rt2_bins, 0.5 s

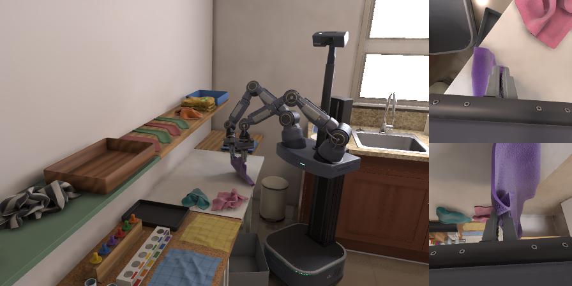R 399 -363 888, 28 61 -74, -91 42 1, 6. L 440 -174 932, 2 9 -100, 98 -20 0, 3. Base. Camera 1532 1277 1670, -49 -81 -33, -86 51 1

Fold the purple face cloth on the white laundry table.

0 167 120 95 128 128 128 240 167 120 94 128 128 128 255 128 128 128
